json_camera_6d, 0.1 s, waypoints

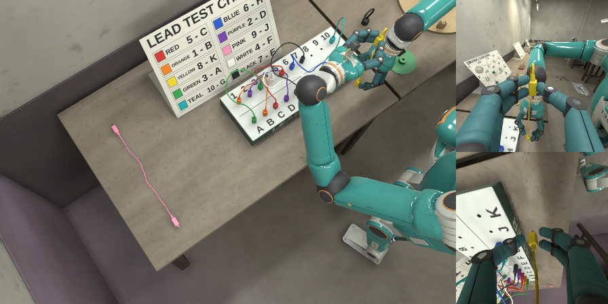R 415 -226 1393, -28 45 85, 44 84 -30, 21, tips 0 -20 144, 12 19 145, -12 19 145. L 370 -277 1123, 75 -57 33, 65 72 -24, 9, tips 0 15 145, 12 -11 147, -12 -11 147. Base. Camera 1351, 0 -32 -95
{"right": {"position": [0.415, -0.226, 1.393], "rotation": [0.852, -0.294, 0.433, 0.444, 0.844, -0.300], "gripper": 0.021, "thumb": [0.000, -0.020, 0.144], "index": [0.012, 0.019, 0.145], "middle": [-0.012, 0.019, 0.145]}, "left": {"position": [0.370, -0.277, 1.123], "rotation": [0.102, -0.402, -0.910, 0.651, 0.719, -0.245], "gripper": 0.009, "thumb": [0.000, 0.015, 0.145], "index": [0.012, -0.011, 0.147], "middle": [-0.012, -0.011, 0.147]}, "base": [0.000, 0.000, 0.000]}

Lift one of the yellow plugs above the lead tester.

{"right": {"position": [0.410, -0.224, 1.393], "rotation": [0.852, -0.297, 0.432, 0.444, 0.846, -0.295], "gripper": 0.020, "thumb": [0.000, -0.019, 0.144], "index": [0.012, 0.017, 0.146], "middle": [-0.012, 0.018, 0.145]}, "left": {"position": [0.371, -0.276, 1.123], "rotation": [0.101, -0.402, -0.910, 0.651, 0.719, -0.245], "gripper": 0.000, "thumb": [0.000, 0.005, 0.141], "index": [0.012, -0.002, 0.143], "middle": [-0.012, -0.004, 0.144]}, "base": [0.000, -0.001, 0.000]}
